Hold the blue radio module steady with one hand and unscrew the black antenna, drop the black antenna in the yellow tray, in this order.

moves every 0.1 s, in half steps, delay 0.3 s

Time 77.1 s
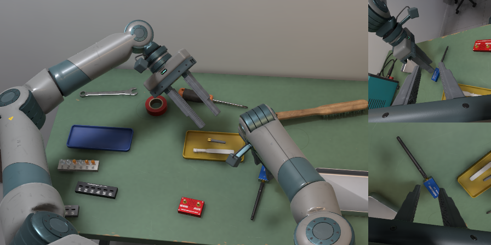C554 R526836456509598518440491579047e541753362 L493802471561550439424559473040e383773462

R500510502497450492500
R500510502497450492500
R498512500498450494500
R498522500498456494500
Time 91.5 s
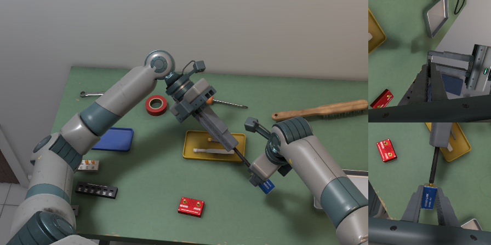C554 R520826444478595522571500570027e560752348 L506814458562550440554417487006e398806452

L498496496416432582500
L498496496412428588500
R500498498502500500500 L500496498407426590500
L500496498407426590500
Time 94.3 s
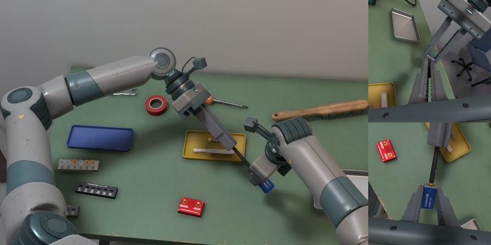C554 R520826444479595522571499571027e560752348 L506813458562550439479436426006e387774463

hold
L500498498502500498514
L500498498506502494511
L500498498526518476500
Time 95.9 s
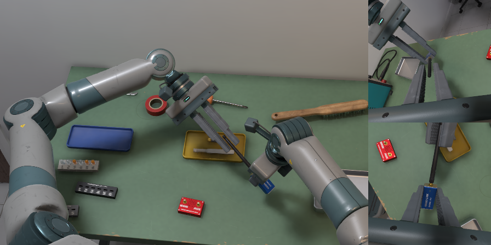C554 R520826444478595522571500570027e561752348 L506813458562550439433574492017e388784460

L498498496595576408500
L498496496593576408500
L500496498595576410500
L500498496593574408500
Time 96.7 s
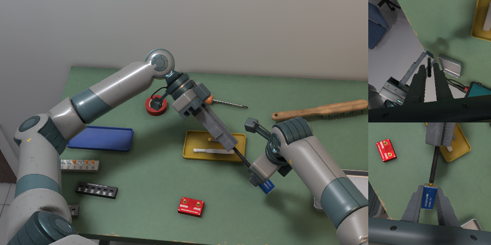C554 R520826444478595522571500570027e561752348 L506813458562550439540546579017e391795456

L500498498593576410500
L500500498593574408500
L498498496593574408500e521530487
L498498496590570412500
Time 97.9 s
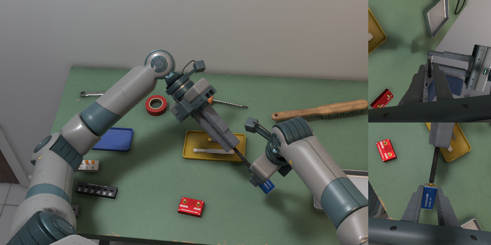C554 R520826444478595522571500570027e561752348 L506814458562550440554417486013e398806452

L500498498496496504500
L500498498476480522500
L500498498453460547500
L498496498429442567500
L498496498416432580500
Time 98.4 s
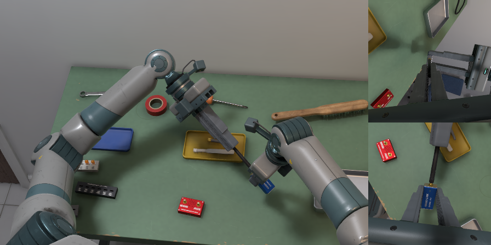C554 R520826444478595522571500570027e561752348 L506814458562550440559420494006e398806452

L498496498410428586500
L500496498407426590500
L500496498407424590500e485464517
L500496498407424590500
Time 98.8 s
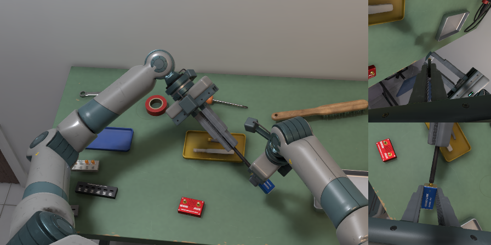C554 R520826444479595522571500571027e560752348 L506814458562550440578454542006e396802453

L500496498407424590500
L500496498407424590500
L500496498407424592500
L500498498407424592500
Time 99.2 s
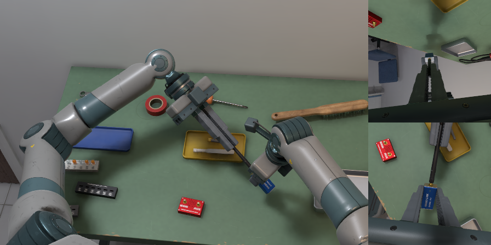C554 R520826444479595522571499571027e561752348 L506814458562550439558523578006e393796456

L500498498407422592500
L498498498407422592500e487464513
L498498498407422590500
L498498498407424590500
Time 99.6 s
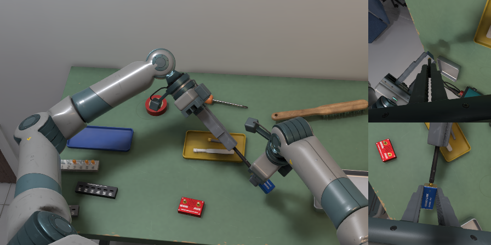C554 R520826444478595522571500570027e561752348 L506813458561550439500577564006e391791458

L500496498407424590500
L500496498407424592500
L500496498407424592500
L500498498407424592500
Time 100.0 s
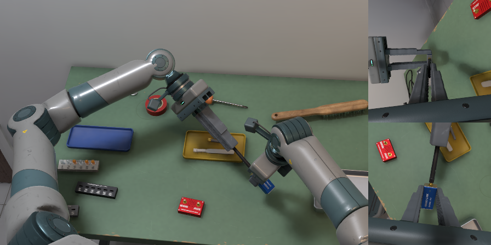C554 R520826444479595522571500570027e561752348 L506813458562550439437577499006e388785460

L500498498407424590500e497466512
L500498498407422590500
L498496500407422590500
L498496500407424590500
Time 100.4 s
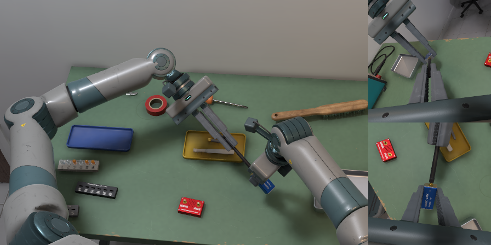C554 R520826444479595522571500570027e561752348 L506814458561550439423523441006e388780462

L498494502412426586500
L498494502420434579500
L496496502444452554500
L498496500470472530500
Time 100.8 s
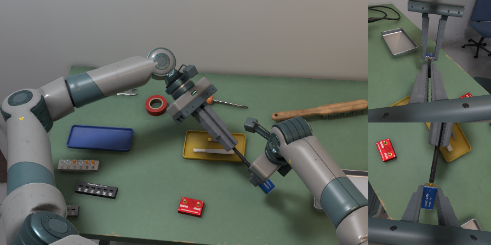C554 R520826444479595522571499571027e560752348 L506813458561550439452462421006e387775463

hold
L498496500
L498496500500498500500
hold
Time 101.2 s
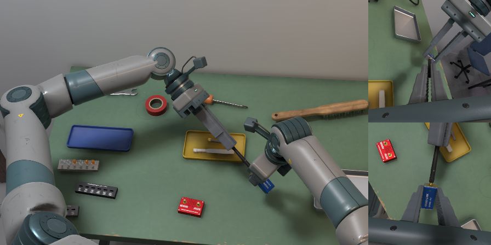C554 R520826444479595522571499571027e560752348 L505813458562550439481435427006e386773463

L500498500500500498515
L500498498500500498511
L502500496513510487500
L502500494537528465500
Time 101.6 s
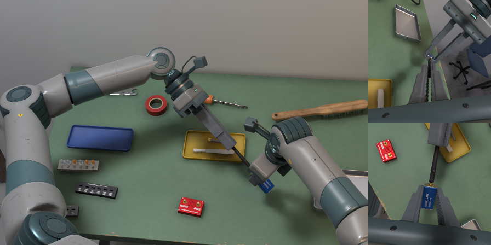C554 R520826444478595522571500571027e560752348 L505813459562550439481434427021e386773463

L500498494560548440500
L500498496578562423500
L500498496588570414500
L500498498593572410500
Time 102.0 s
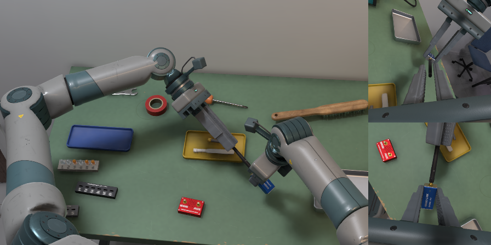C554 R520826444478595522571500570027e561752348 L506813458562550439463450422017e386775463

L498498498593574408500e509528493
L498496496593574408500
L498498496595576408500
L500498496595574408500
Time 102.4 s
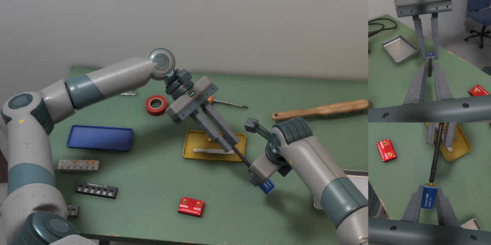C554 R520826444478595522571500570027e561752348 L506813458562549439423524441017e387779462

L500498498595574408500
L500498496593574408500
L500498498595574408500
L500498496595576408500e519534491
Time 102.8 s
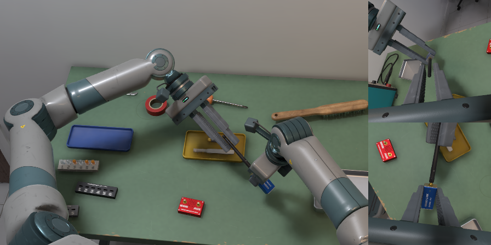C554 R520826444478595522571500570027e561752348 L506813458562549439438578500017e388784460

L500498498595574408500
L498496496595574410500
L498498496595574410500
L498498496595574408500
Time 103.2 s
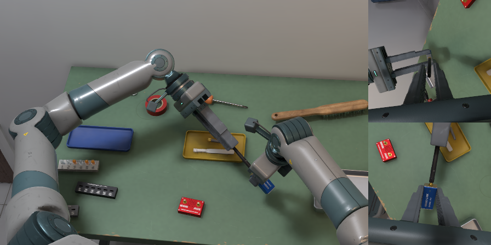C554 R520826444478595522571500570027e561752348 L506813458562549439485584553017e389790458

L500498496593576408500
L500498498593576408500
L500498498595574408500e525532488
L500498498595574408500
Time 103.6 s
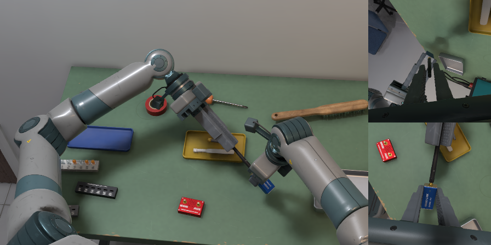C554 R520826444478595522571500570027e561752348 L506813458562549439547539579017e392796456

L498498496595574408500
L498498496595574408500
L500498496591572410500
L500496496586570416500
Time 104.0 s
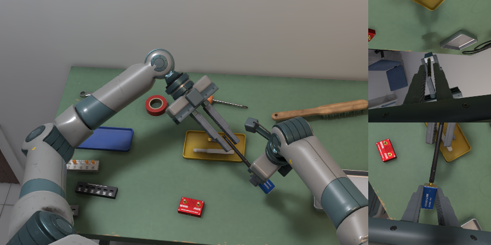C554 R520826444478595522571500570027e561752348 L506813458562550439578468554017e395801454

L500498498569556433500
L500496498543534457500
L500498498522516479500
hold
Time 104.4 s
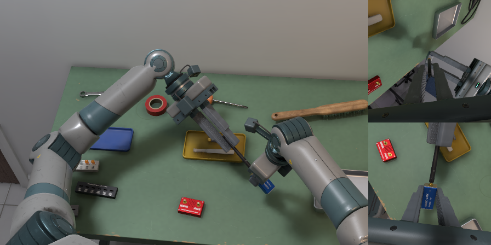C554 R520826444478595522571500570027e561752348 L506813458562550439559419494017e399806451

L500498496502502498483
hold
hold
hold
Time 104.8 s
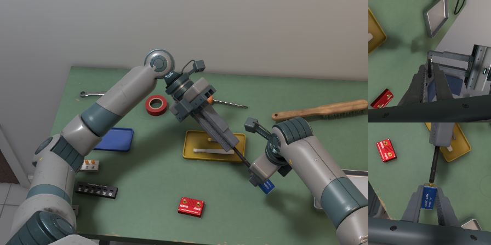C554 R520826444478595522571500570027e561752348 L506813458562550439554417487007e399807451

L498496496487490513500
L498496496463472535500
L498496496440452558500e487478513
L498496496423438575500
L498496498414430584500
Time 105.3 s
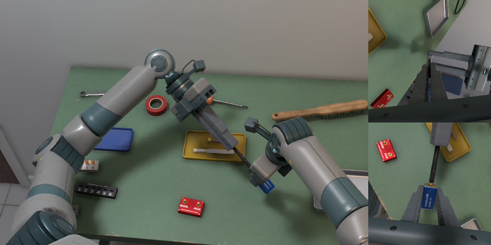C554 R520826444478595522571500570027e561752348 L506813458562550439560420495006e399806451

L500496498410428588500
L500496498407426590500
L500496498405426592500
L500496498405424592500
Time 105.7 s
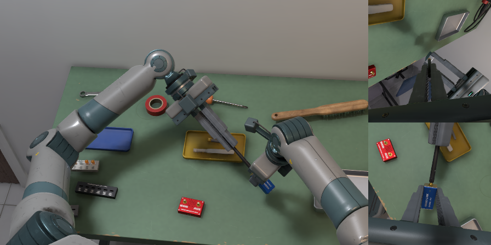C554 R520826444478595522571500571027e561752348 L506814458562550440578454542006e395801454

L500496498405424590500e485466515
L500496498407424590500
L500496498407424590500
L500498498407424592500
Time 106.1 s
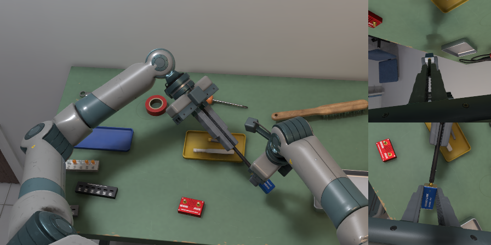C554 R520826444479595522571500570027e561752348 L506813458561550439553532579006e393796456

L500498498407424592500
L500498498407424592500
L500498498407424592500
L500496498407424592500
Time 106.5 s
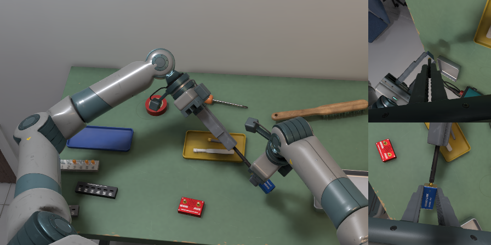C554 R520826444478595522571500570027e561752348 L506813458561550439492581558006e390790458

L500498498407424592500e493466512
L500498498407424592500
L500498498407424592500
L498498498407424592500
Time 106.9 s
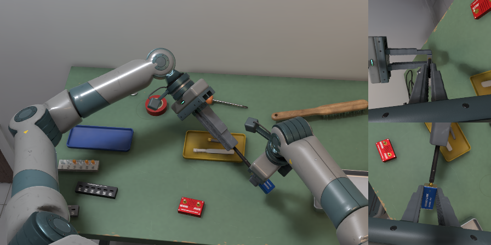C554 R520826444479595522571500570027e561752348 L506813458561550439436577499006e389785460

L500496498407424592500
L498496498407424590500
L498496500407424590500
L498496500410426588500
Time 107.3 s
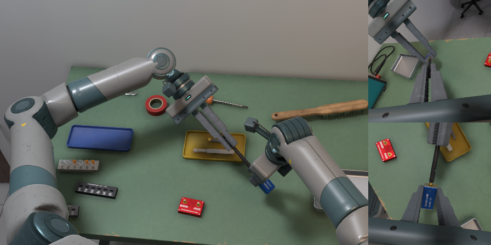C554 R520826444479595522571500570027e560752348 L506813458561550439421531447006e388780462

L498496502414428584500
L498496502431442567500
L498496502457462543500
L498496500
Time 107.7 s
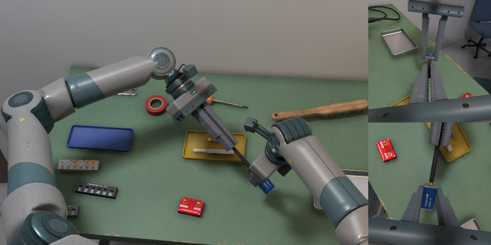C554 R520826444479595522571500571027e560752348 L506813458561550439452462421006e387776463

hold
L498496500
hold
L498496500500500498514
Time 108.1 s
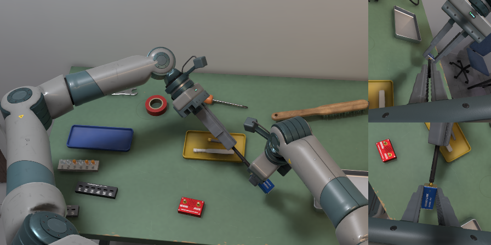C554 R520826444479595522571499571027e560752348 L505813458561550439481434427006e387774463

L498498498500500498511
L500500494504504494500
L501500492528520474500e504506500
L502500494552540450500e506512498
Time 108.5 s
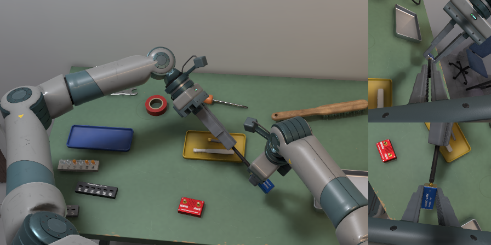C554 R520826444478595522571500570027e561752348 L505813459562550439481434427017e386774463

L500498496571556429500
L500498496582564420500
L500498498584568418500
L500496496586568418500
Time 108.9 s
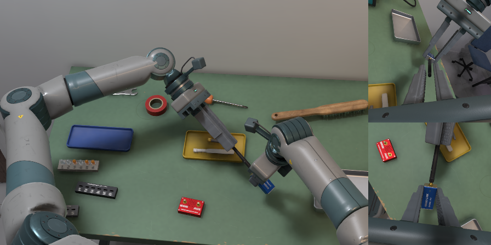C554 R520826444478595522571500570027e561752348 L506813458562550439457457421017e386775463

L498498498586568418500
L500496496584568416500
L498498496584568416500
L500498496584568416500e511528493
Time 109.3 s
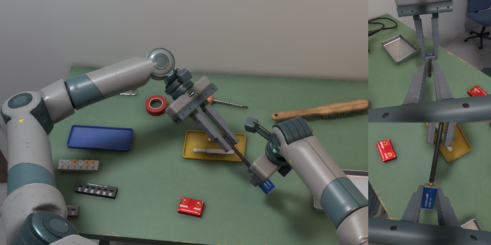C554 R520826444478595522571500570027e561752348 L506813458562550439424520439017e387780462

L500498498586568418500
L500498496586568418500
L500496498586568416500
L498498496584568416500
